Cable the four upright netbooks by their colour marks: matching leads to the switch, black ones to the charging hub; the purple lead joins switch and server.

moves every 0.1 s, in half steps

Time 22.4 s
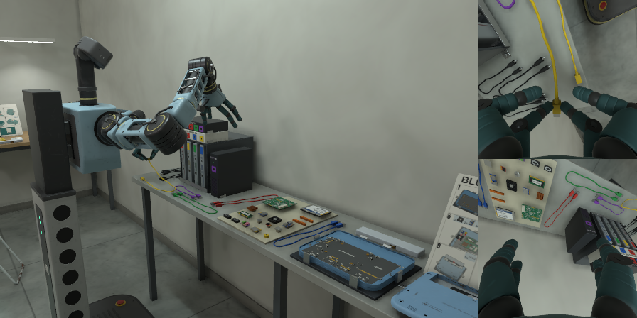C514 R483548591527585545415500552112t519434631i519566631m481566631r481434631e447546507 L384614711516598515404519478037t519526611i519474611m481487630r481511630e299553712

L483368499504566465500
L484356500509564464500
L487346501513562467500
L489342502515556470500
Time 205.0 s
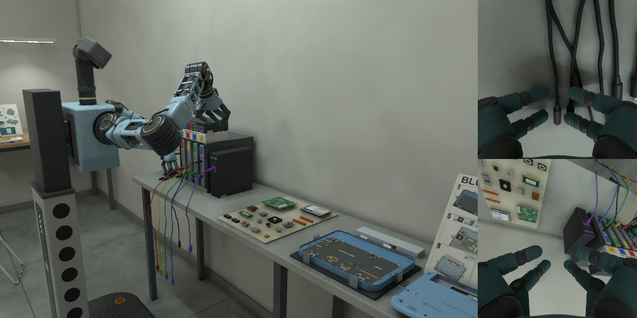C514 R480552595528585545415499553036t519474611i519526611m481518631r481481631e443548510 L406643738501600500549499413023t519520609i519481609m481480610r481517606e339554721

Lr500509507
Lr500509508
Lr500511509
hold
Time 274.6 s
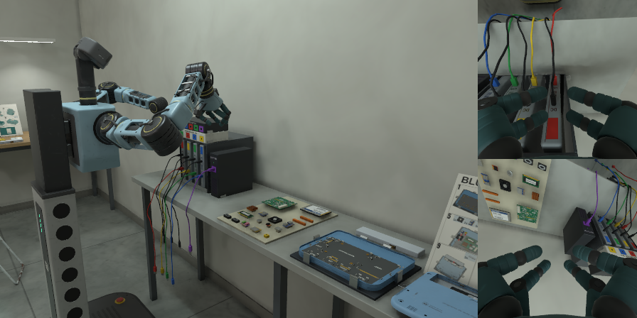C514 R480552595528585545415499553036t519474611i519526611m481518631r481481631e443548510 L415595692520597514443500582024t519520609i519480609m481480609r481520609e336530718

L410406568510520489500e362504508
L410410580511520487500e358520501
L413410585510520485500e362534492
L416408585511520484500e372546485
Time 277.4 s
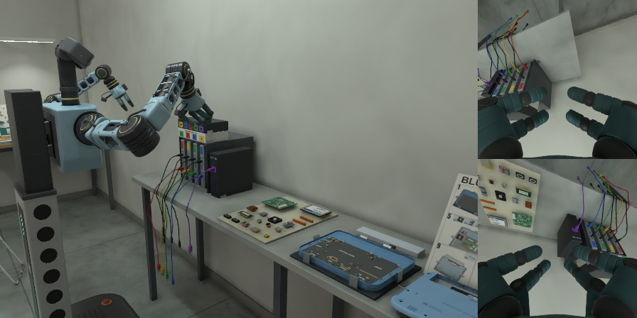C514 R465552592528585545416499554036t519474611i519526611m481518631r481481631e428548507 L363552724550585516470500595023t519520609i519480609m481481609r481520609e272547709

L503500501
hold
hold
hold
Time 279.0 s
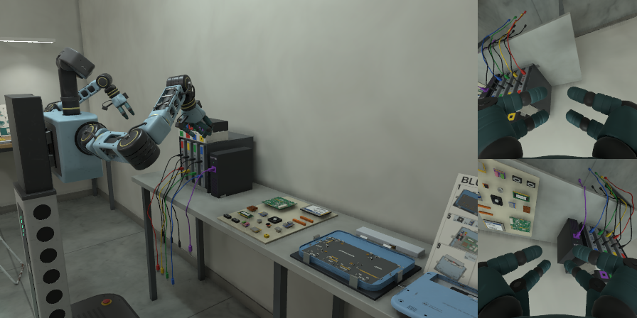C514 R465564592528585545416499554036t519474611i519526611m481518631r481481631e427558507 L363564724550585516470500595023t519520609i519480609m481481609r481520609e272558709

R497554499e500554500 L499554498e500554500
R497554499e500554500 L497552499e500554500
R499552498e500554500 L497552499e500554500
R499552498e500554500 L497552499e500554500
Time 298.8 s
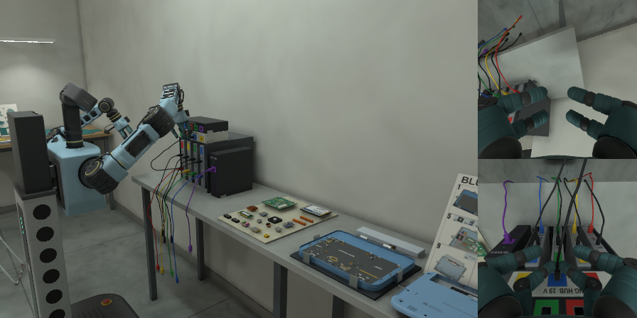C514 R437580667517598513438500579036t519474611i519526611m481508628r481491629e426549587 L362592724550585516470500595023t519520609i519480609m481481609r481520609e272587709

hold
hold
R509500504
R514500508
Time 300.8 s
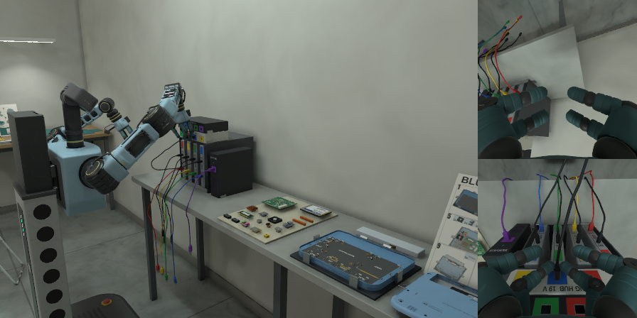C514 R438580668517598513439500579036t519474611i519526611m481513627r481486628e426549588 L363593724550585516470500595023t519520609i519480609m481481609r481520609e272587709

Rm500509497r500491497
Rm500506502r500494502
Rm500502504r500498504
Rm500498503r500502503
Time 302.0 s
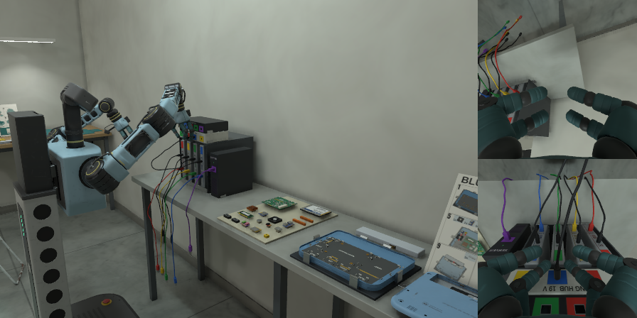C514 R438580668517598513439500579036t519474611i519526611m481518631r481482631e426549588 L363593724550585516470500595023t519520609i519480609m481481609r481520609e272587709

hold
hold
hold
hold
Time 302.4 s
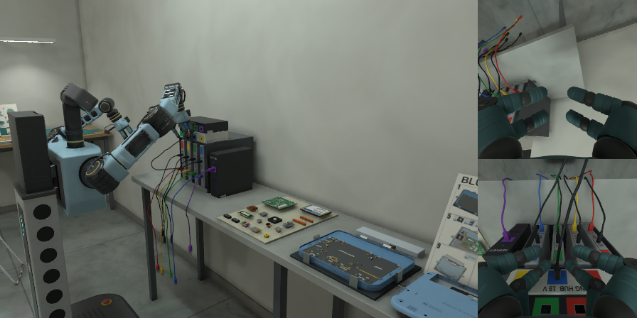C514 R438580668517598513439500579036t519474611i519526611m481518631r481482631e426549588 L363593724550585516470500595023t519520609i519480609m481481609r481520609e272587709

hold
hold
hold
hold
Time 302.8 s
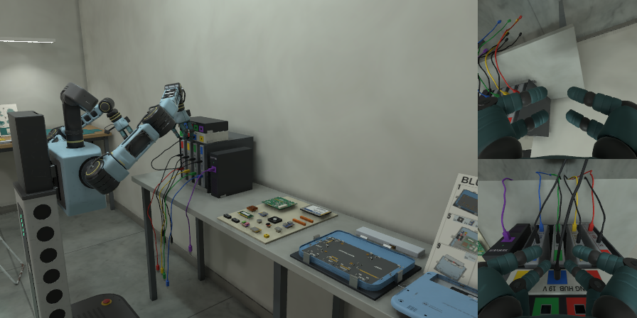C514 R438580668517598513439500579036t519474611i519526611m481518631r481482631e426549588 L363593724550585516470500595023t519520609i519480609m481481609r481520609e272587709

hold
hold
hold
hold
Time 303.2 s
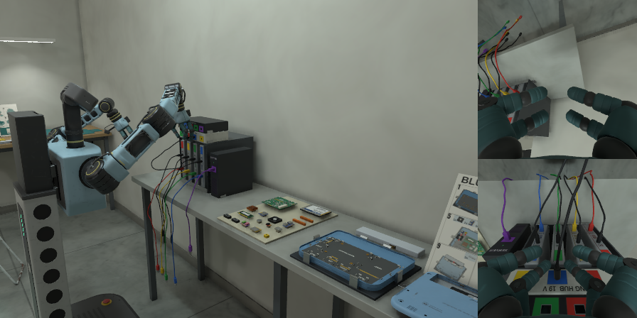C514 R438580668517598513439500579036t519474611i519526611m481518631r481482631e426549588 L363593724550585516470500595023t519520609i519480609m481481609r481520609e272587709

hold
hold
hold
hold
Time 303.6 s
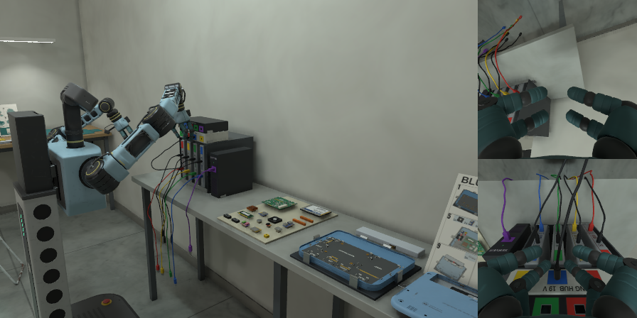C514 R438580668517598513439500579036t519474611i519526611m481518631r481482631e426549588 L363593724550585516470500595023t519520609i519480609m481481609r481520609e272587709

hold
hold
hold
hold
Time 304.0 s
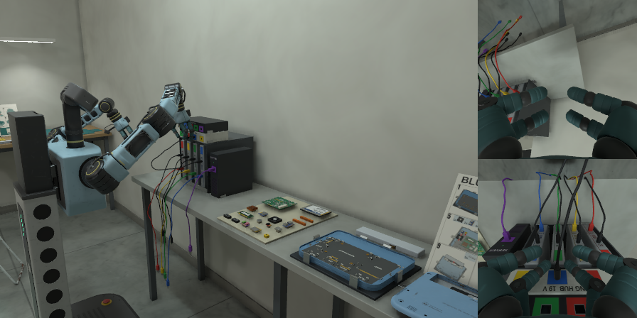C514 R438580668517598513439500579036t519474611i519526611m481518631r481482631e426549588 L363593724550585516470500595023t519520609i519480609m481481609r481520609e272587709

hold
hold
hold
hold
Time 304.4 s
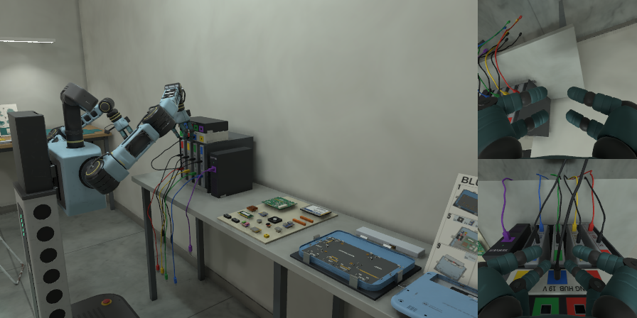C514 R438580668517598513439500579036t519474611i519526611m481518631r481482631e426549588 L363593724550585516470500595023t519520609i519480609m481481609r481520609e272587709

hold
hold
hold
hold
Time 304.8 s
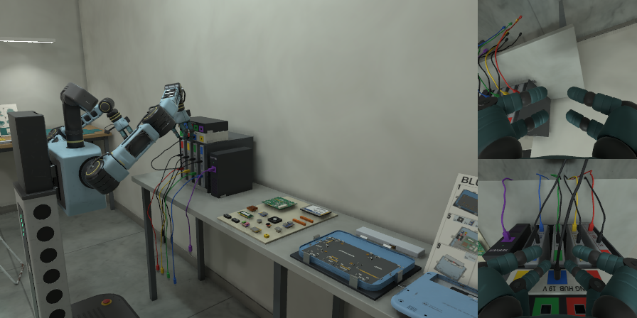C514 R438580668517598513439500579036t519474611i519526611m481518631r481482631e426549588 L363593724550585516470500595023t519520609i519480609m481481609r481520609e272587709

hold
hold
hold
hold
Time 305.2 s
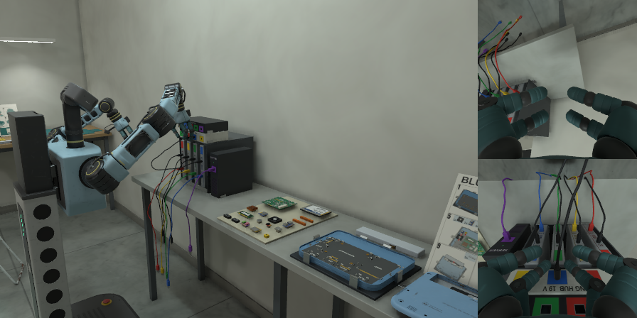C514 R438580668517598513439500579036t519474611i519526611m481518631r481482631e426549588 L363593724550585516470500595023t519520609i519480609m481481609r481520609e272587709

hold
hold
hold
hold
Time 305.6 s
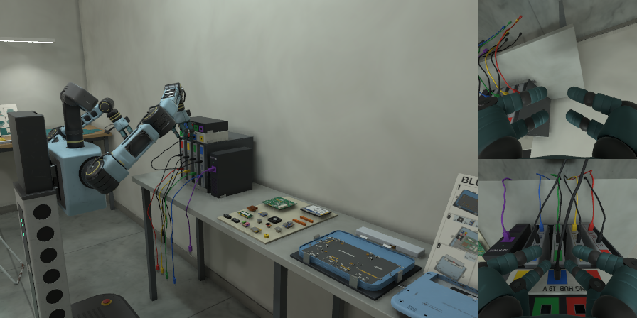C514 R438580668517598513439500579036t519474611i519526611m481518631r481482631e426549588 L363593724550585516470500595023t519520609i519480609m481481609r481520609e272587709

hold
hold
hold
hold
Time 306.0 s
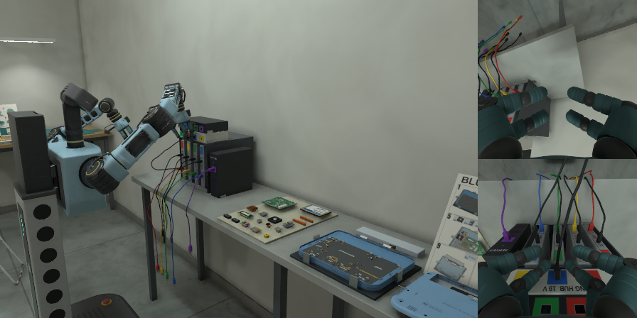C514 R438580668517598513439500579036t519474611i519526611m481518631r481482631e426549588 L363593724550585516470500595023t519520609i519480609m481481609r481520609e272587709

hold
hold
hold
hold
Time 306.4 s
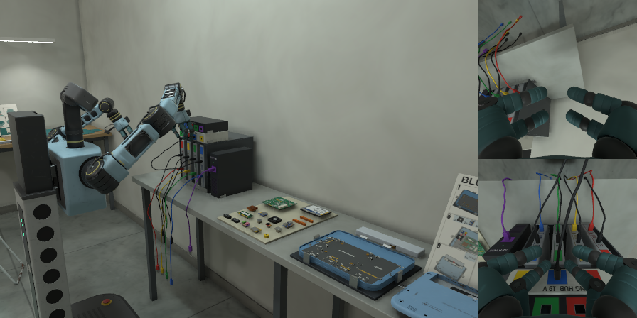C514 R438580668517598513439500579036t519474611i519526611m481518631r481482631e426549588 L363593724550585516470500595023t519520609i519480609m481481609r481520609e272587709

hold
hold
hold
hold
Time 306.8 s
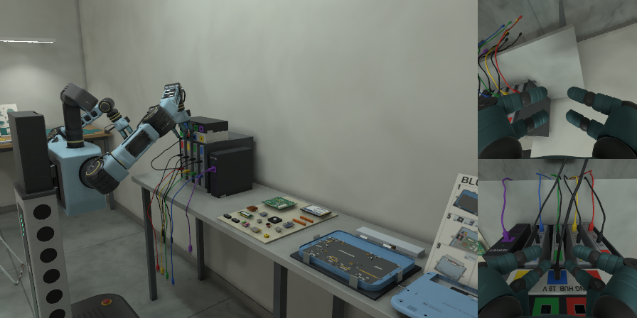C514 R438580668517598513439500579036t519474611i519526611m481518631r481482631e426549588 L363593724550585516470500595023t519520609i519480609m481481609r481520609e272587709

hold
hold
hold
R490474492 L503520477504498511500t500503500i500497500m500496500r500503500
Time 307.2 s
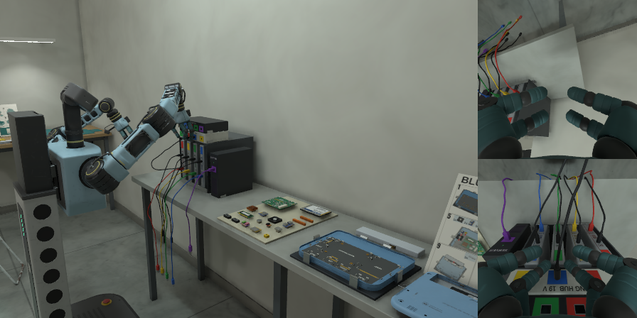C514 R438580668517598513439500579036t519474611i519526611m481518631r481482631e426549588 L363593724550585516470500595023t519520609i519480609m481481609r481520609e272587709

R485452479 L507542454508496521500t500507502i500493502m500493502r500507502
R489436451504494500500 L511562417511496533500
R503442419510490497500 L512570388511498538500i500496501
R529466389512484493500e544490376 L516574367510502540500r500502500
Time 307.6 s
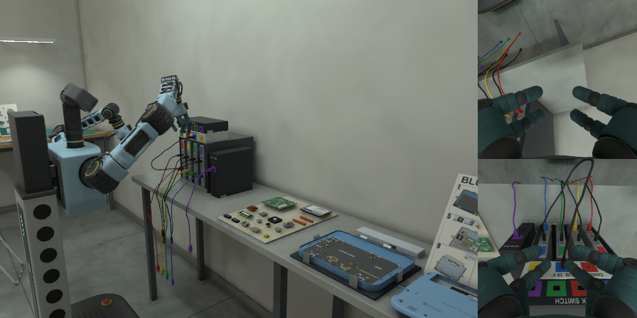C514 R437570660517597516436498577036t519474611i519526611m481518631r481482631e426546582 L364603711533592522469489594036t519526611i519474611m481474611r481526611e276584711

R550494370514482492500e552508350 L519576360509504539500
R563514360515482491500e552530338 L522580361505508536500
R568522357515482491500e545550338 L524588365503510533500e628426515
R568524357514480489500e533564341 L527594370502512531500e646432506
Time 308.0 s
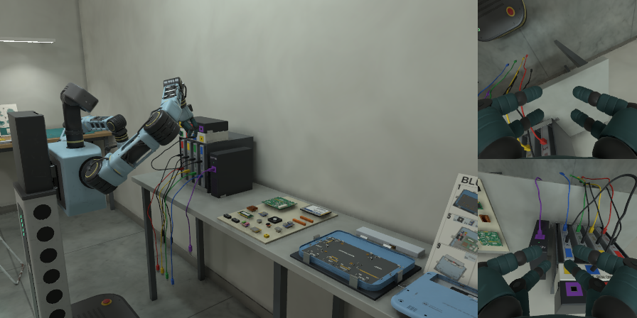C514 R448572637521594528428496569036t519474611i519526611m481518631r481482631e435549555 L368617688514596526476478595037t519527611i519474611m481474611r481526611e293572715

R568522357515480486500e518576347 L530602375500514528500e664444493
R567522355514480485500e506586354 L533608380499518526500e675466481
R565522356513480483500e492594362 L535616388500520523500e681488468
R564524361511480484500 L538622396499522522500e678514459
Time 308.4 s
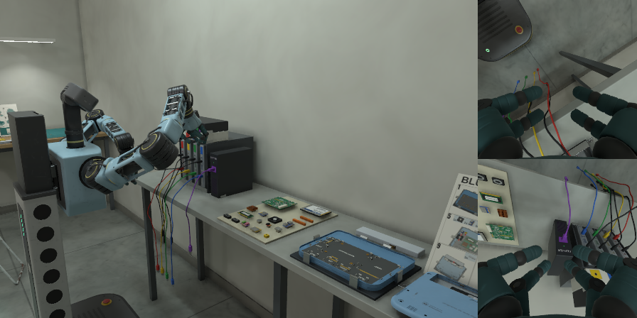C514 R459575613525589539420497560036t519474611i519526611m481518631r481482631e437563530 L373636669501596527489474596037t519527611i519474611m481474611r481526611e322564713

R562524370510484485500 L538628405500524519500e670534445
R551520390507488489500 L539634414501526518500
R539514414 L540638423502528515500
R522508447501496497500 L541644431501532513500
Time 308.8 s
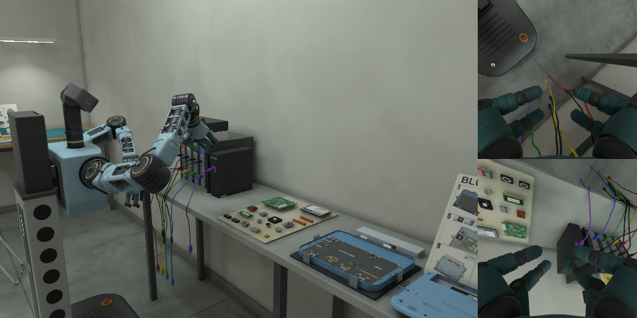C514 R468578596527585545416499554036t519474611i519526611m481518631r481482631e432577515 L380658654494596529506472596037t519527611i519474611m481474611r481526611e350572703

R508504474 L541646440503536512500
L539650453504540511500e586592423
R497500499499500498500 L538654463508546509500e573592419
L535656477511554507500
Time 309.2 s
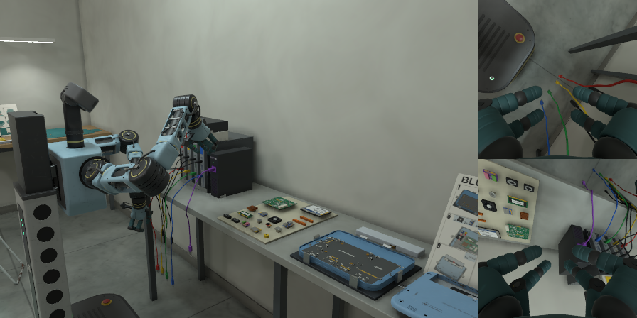C514 R469579594528585545415499553036t519474611i519526611m481518631r481482631e432579513 L387683647494594534530470590037t519527611i519474611m481474611r481526611e366587689

L532654490513562506500e536610432
L524640509518568503500e509620460
L514622524520572502500e488616484
L504594537522574498500e473600505
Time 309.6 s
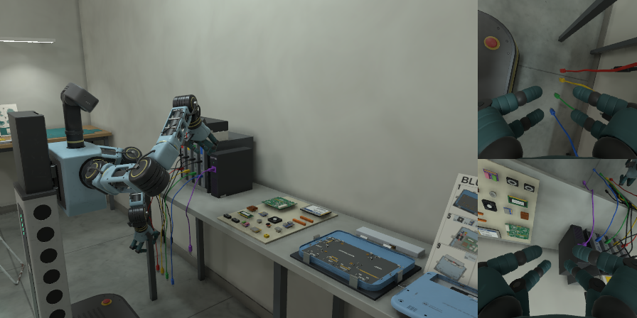C514 R469579594528585545415500553036t519474611i519526611m481518631r481482631e432579513 L391706648505590544563463569037t519527611i519474611m481474611r481526611e370606681

L494570548526574496500e465582516
R497498499 L485546553529574494500e459564529
L481526558532572495500e454552539
L476508561534570494500e450538549
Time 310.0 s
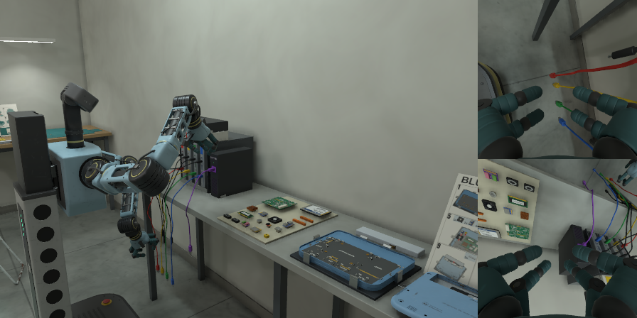C514 R469579594528585545415500553036t519474611i519526611m481518631r481482631e432579513 L389714657527582551583454530037t519527611i519474611m481474611r481526611e363618685

L473494560536570495500e447526555
L470480560536568495500e444516559
L468472556538568494500e441508561
L471464552540566492500e438502560
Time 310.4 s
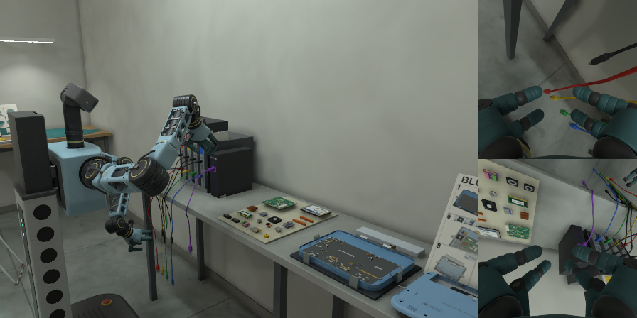C514 R469579594528585545415500553036t519474611i519526611m481518631r481482631e432579513 L385710667550570551585449486037t519527611i519474611m481474611r481526611e354621694

L471458550542566491500e427498565
L474454546542564491500e404502569
L475454543543564490500e383500573
L479454538545564489500e371498565
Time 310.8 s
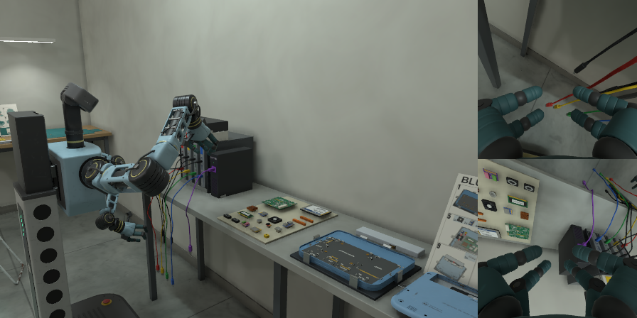C514 R469579594528585545415500553036t519474611i519526611m481518631r481482631e432579513 L382703673568558544572453450037t519527611i519474611m481474611r481526611e340621706

L483456534547564488500e371490556
L487458529547562488500e380482544
L491464524549560489500e391480533
L497470518549560489500e411476523
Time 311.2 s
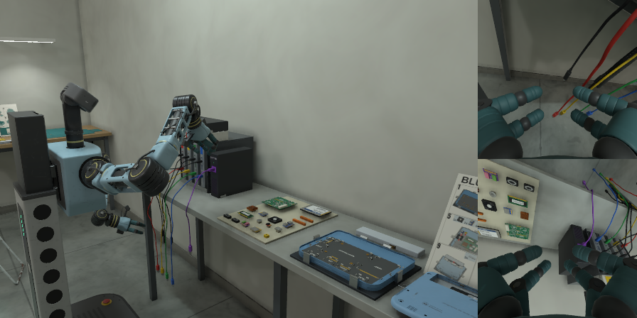C514 R469579594528585545415500553036t519474611i519526611m481518631r481482631e432579513 L380696678585544530546468417037t519527611i519474611m481474611r481526611e320619714

L503478512551560488500e426478516
L507484508551558488500e435484509
L514490503547552488500e444494503
L530496503533536492500e462502499
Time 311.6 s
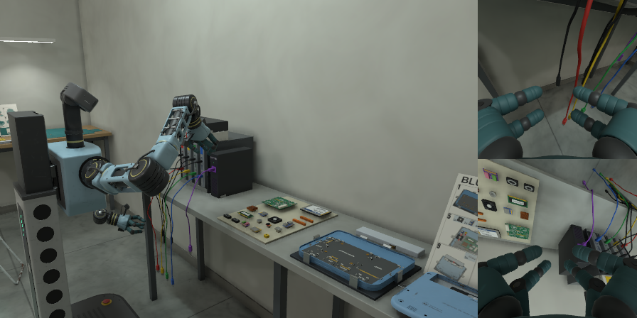C514 R469579594528585545415500553036t519474611i519526611m481518631r481482631e432579513 L382692678595531509511495401037t519527611i519474611m481474611r481526611e308616716

L546498503519520496500e488510496
L540500504e500510496
hold
hold
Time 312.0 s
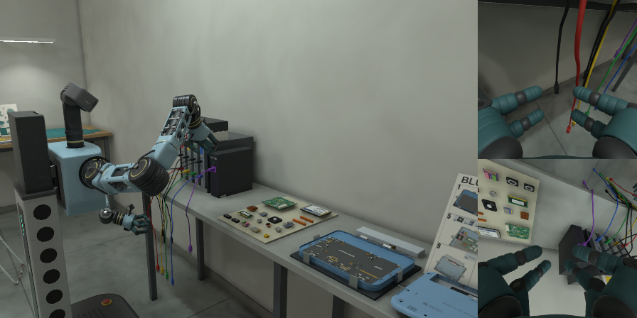C514 R469579594528585545415500553036t519474611i519526611m481518631r481482631e432579513 L388692679595530505505500400037t519527611i519474611m481474611r481526611e307617715

hold
L500498500
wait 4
R496496500
hold
hold
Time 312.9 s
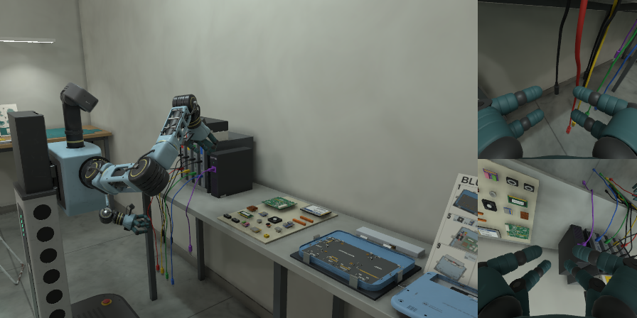C514 R468579594528585545415500553036t519474611i519526611m481518631r481482631e432579513 L388692679595530505505500400037t519527611i519474611m481474611r481526611e307617715

hold
hold
Lm500507505r500493505
hold
Lm500507505r500493505
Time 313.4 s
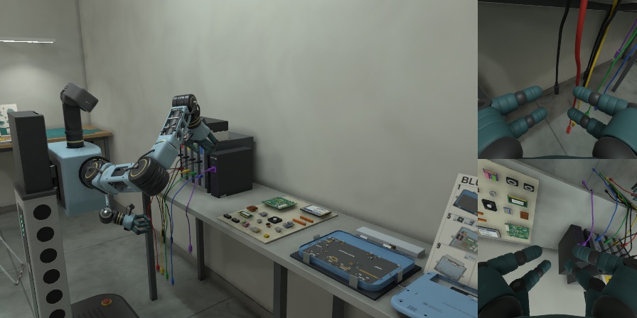C514 R468579594528585545415500553036t519474611i519526611m481518631r481482631e432579513 L388692679595530505505500400037t519527611i519474611m481479615r481521615e307617715

Lm500508504r500493504
Lm500508504r500492504
Lm500508503r500492503
Lm500508503r500492503
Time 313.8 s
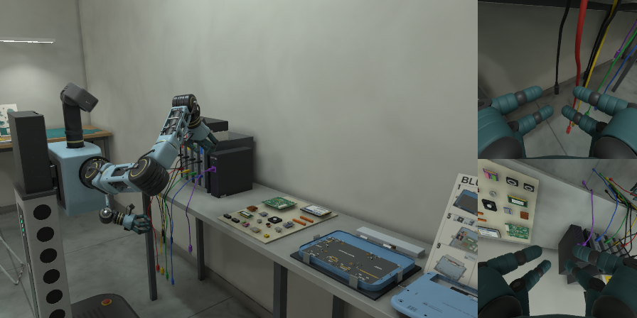C514 R468579594528585545415500553036t519474611i519526611m481518631r481482631e432579513 L388692679595530505505500400037t519527611i519474611m481488620r481513619e307617715

Lm500506503r500493503
Lm500502504r500497504
Lm500499504r500500504
Lm500496505r500503505
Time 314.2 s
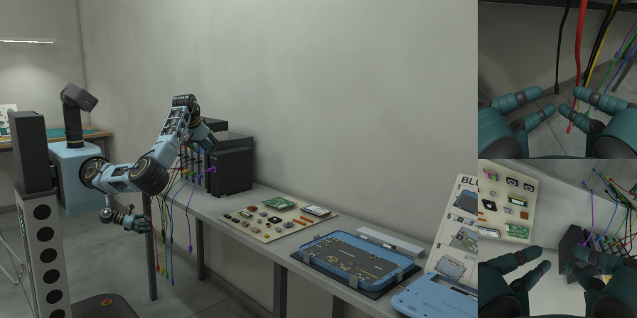C514 R468579594528585545415500553036t519474611i519526611m481518631r481482631e432579513 L388692679595530505505500400037t519527611i519474611m481490624r481509624e307617715

Lm500495505r500505505
Lm500495505r500506505
Lm500494505r500506505
Lm500496503r500505503
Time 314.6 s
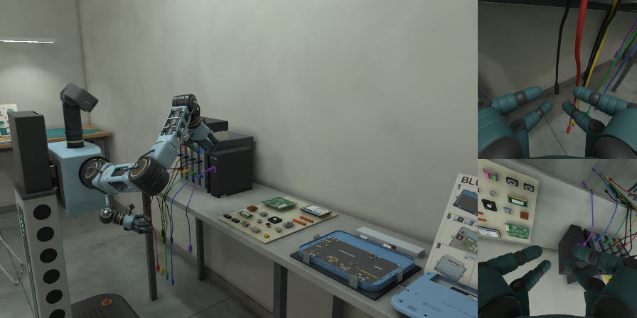C514 R468579594528585545415500553036t519474611i519526611m481518631r481482631e432579513 L388692679595530505505500400037t519527611i519474611m481483630r481516630e307617715

hold
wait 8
L512500504499510498500e498498501
L527502510499522498500e494496501
L541502515499526498500e498496501
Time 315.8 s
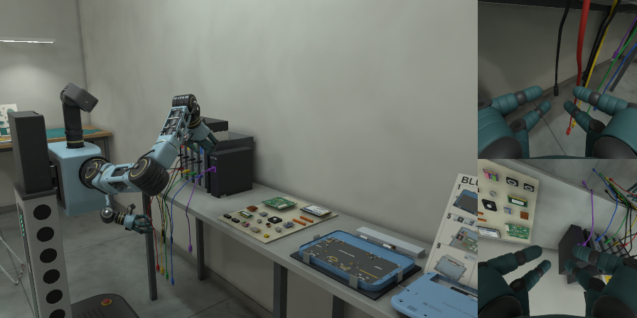C514 R468579594528585545415500553036t519474611i519526611m481518631r481482631e432579513 L390692679596529500500500400037t519527611i519474611m481482631r481518631e306617715

L547502512499526498500e504500500
L546500507499518498500e508508498
L542500500e507512496
L540500497500504500500e510516494
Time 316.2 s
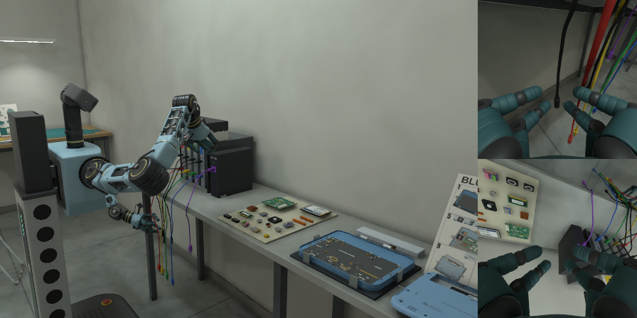C514 R468579594528585545415500553036t519474611i519526611m481518631r481482631e432579513 L398693681595528489488499401037t519527611i519474611m481482631r481518631e307618715

L535500496e516512495
L524498497
hold
hold
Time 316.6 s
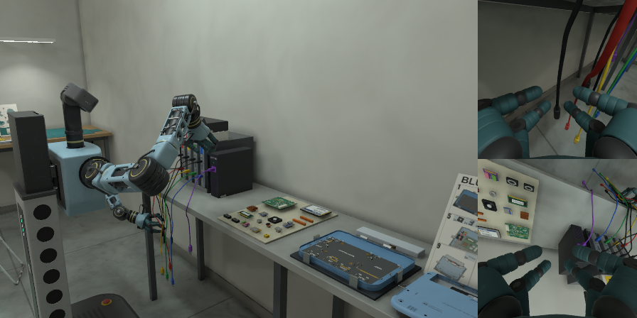C514 R468579594528585545415500553036t519474611i519526611m481518631r481482631e432579513 L403693680595528488488499401037t519527611i519474611m481482631r481518631e309620715

hold
hold
hold
hold
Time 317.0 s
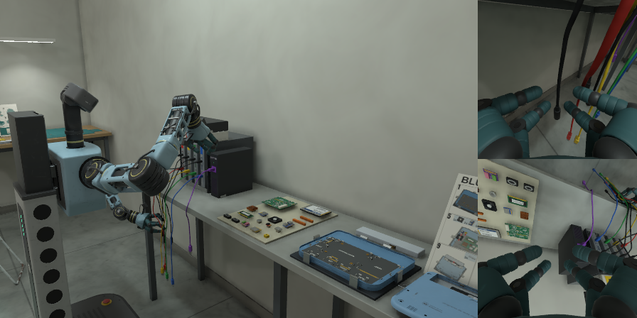C514 R468579594528585545415500553036t519474611i519526611m481518631r481482631e432579513 L403693680595528488488499401037t519527611i519474611m481482631r481518631e309620715

hold
hold
hold
hold
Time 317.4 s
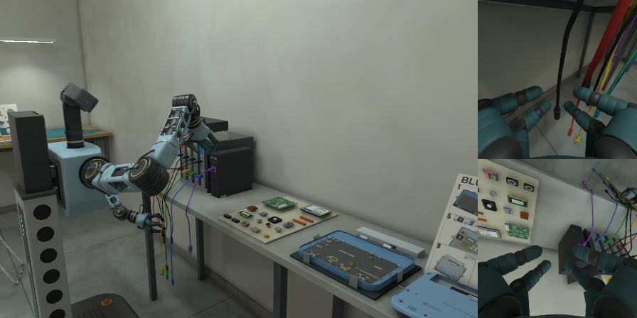C514 R468579594528585545415500553036t519474611i519526611m481518631r481482631e432579513 L403693680595528488488499401037t519527611i519474611m481482631r481518631e309620715

hold
hold
hold
L497498499502500499500
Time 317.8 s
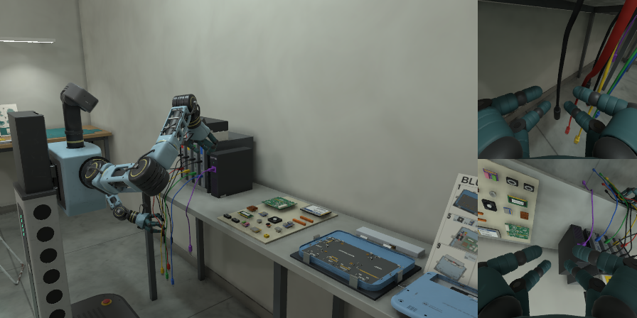C514 R468579594528585545415500553036t519474611i519526611m481518631r481482631e432579513 L403693680595528488488499401037t519527611i519474611m481482631r481518631e309620715

L497498499502500496500
hold
hold
hold
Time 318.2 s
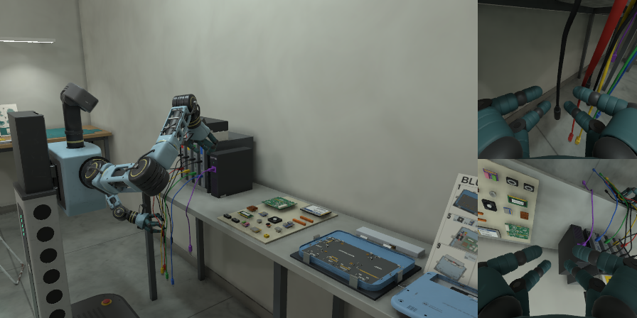C514 R468579594528585545415500553036t519474611i519526611m481518631r481482631e432579513 L403693680596527488488500401037t519527611i519474611m481482631r481518631e309620714

Lm500507500r500494500
Lm500520492r500480492
Lm500520491r500480491
Lm500520490r500480490
